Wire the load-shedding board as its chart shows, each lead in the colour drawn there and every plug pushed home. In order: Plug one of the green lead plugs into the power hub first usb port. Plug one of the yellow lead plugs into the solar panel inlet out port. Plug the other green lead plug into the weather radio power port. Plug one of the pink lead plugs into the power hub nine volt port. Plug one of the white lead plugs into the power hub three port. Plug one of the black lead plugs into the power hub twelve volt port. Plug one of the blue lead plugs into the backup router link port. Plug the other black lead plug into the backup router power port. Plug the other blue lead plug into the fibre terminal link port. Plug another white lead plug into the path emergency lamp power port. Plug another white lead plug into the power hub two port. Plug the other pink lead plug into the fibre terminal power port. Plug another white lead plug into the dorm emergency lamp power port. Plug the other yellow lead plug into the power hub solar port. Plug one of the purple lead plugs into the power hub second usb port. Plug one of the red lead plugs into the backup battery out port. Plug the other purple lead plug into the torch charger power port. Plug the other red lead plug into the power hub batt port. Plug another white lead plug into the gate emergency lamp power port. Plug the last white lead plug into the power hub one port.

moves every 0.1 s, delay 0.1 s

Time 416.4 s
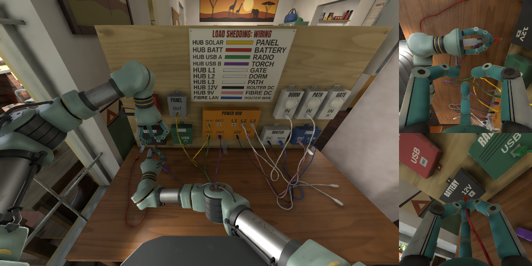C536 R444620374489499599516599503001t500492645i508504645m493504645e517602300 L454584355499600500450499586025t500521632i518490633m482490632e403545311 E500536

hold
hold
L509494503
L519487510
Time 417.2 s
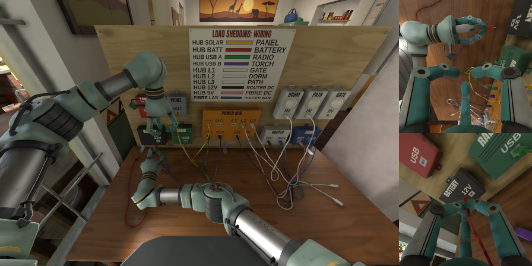C536 R444620375489499599516599503001t500492645i508504645m493504645e517602300 L467577363500600500450500586025t500521632i518490633m482490632e419538317 E500536

L537475521
L528481515501500499500
L516488508
hold
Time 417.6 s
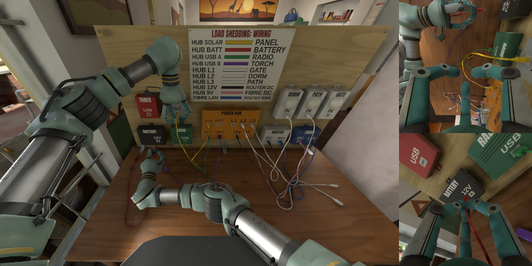C536 R443620374489499599516599503001t500492645i508504645m493504645e516602300 L477570369500600500450500586025t500521632i518490633m482490632e433533319 E500536

hold
hold
hold
hold
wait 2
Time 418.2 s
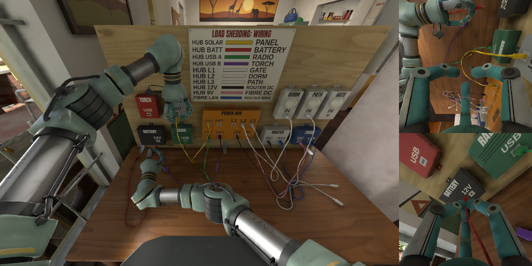C536 R443620374489499599516599503001t500492645i508504645m493504645e516602300 L478569369500600500450500586025t500521632i518490633m482490632e434533319 E500536

R502498499 B500501500
R504498499 B500502500
R505498499 B500504500
R507499498 B500506500
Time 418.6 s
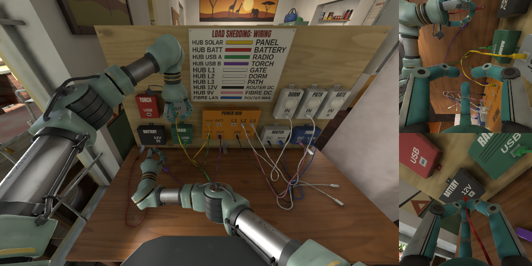C536 R444620374489499599516599503001t500492645i508504645m493504645e517602300 L478569369500600500450500586025t500521632i518490633m482490632e433533319 E500536

R509499498 B500508500
R511499498 B500509500
R513498499 B500510499
R515498499 B500512499
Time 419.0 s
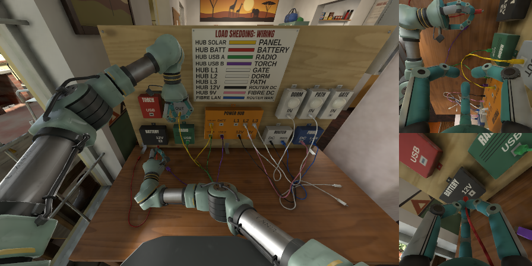C536 R447620374489499599517599503001t500492645i508504645m493504645e521603302 L478569369501600500450500586025t500521632i518490633m482490632e434533319 E500536

R516498499 B500513500
R517498498 B500514500
R518498498 B500515500
R519499499 B500516499
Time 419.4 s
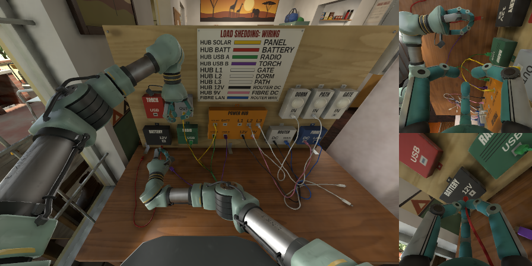C536 R453620374489499599517599503001t500492645i508504645m493504645e527605303 L478569369501600500450500586025t500521632i518490633m482490632e433533319 E500536

R519499499e520499507 B500516499
R520498499500499500500 B500516500
R521498499 B500516500
R521498499 B500516499
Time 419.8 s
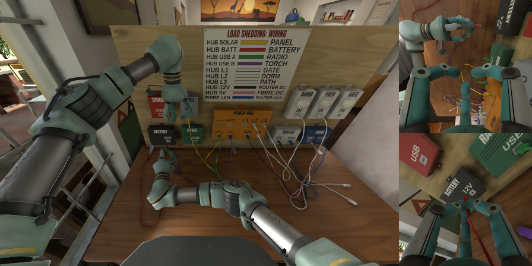C536 R459620374488499599517599503001t500492645i508504645m493504645e534605306 L478569369501600500450500586025t500521632i518490633m482490632e434533319 E500536

R520498498 B500516499
R520498498 B500516500
R519498498 B500516500
R518498499 B500515499
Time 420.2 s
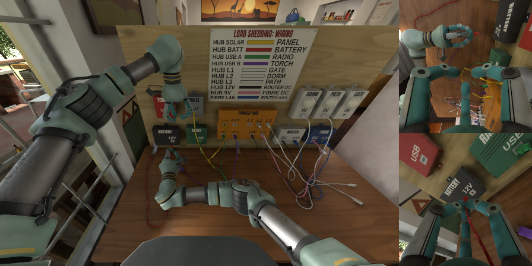C536 R465620374488499599517599503001t500492645i508504645m493504645e541606307 L478569369501600500450500586025t500521632i518490633m482490632e433533319 E500536

R517499499 B500513499
R516498499 B500512500
R516498499 B500511500
R513498499 B500510500
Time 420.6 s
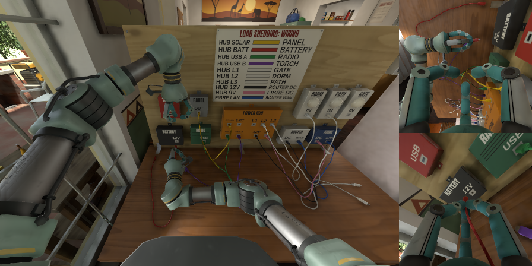C536 R471620374488499599517599503001t500492645i508504645m493504645e547607307 L478569369501600500450500586025t500521632i518490633m482490632e434533319 E500536

R511499499 B500508500
R509499498 B500507500
R508498499 B500506499
R506498499
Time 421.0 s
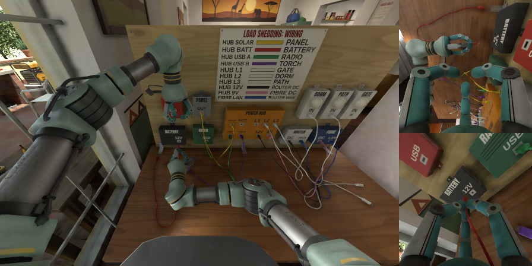C536 R474620374488499599517599503001t500492645i508504645m493504645e550607307 L478569369501600500450500586025t500521632i518490633m482490632e434533319 E500536

R504498499 B500501500
hold
hold
hold
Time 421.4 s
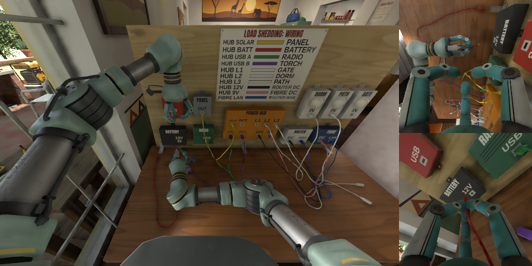C536 R475620374488499599517599503001t500492645i508504645m493504645e550607307 L478569369500600500450500586025t500521632i518490633m482490632e433533319 E500536

hold
R495505504500503500500
R490511511500506500500
R487516520499507500500
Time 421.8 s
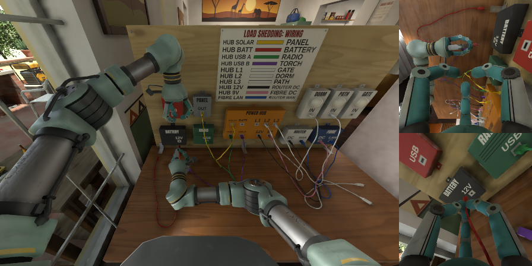C536 R473621376491499600517599502001t500492645i508504645m493504645e547607306 L478569369500600500450500586025t500521632i518490633m482490632e433533319 E500536

R488518527499506500500
R493515528499504500500
R497510524
R500504515
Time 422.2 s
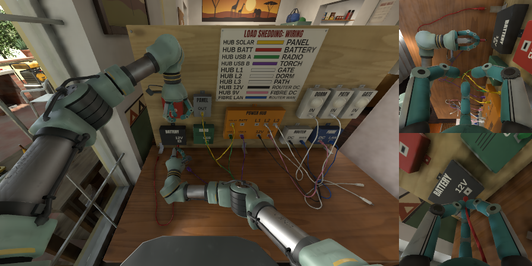C536 R471627384497500600517599501001t500492645i508504645m493504645e538607305 L478569369501600500450500586025t500521632i518490633m482490632e434533319 E500536

hold
hold
hold
hold
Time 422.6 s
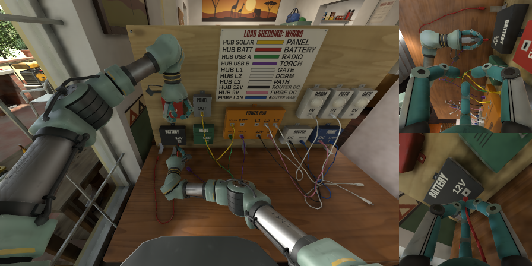C536 R470628387497500600517599500001t500492645i508504645m493504645e536605306 L478569369500600500450500586025t500521632i518490633m482490632e433533319 E500536

R501499505500501500500
R501499511500502500500
R501498514
R501498512
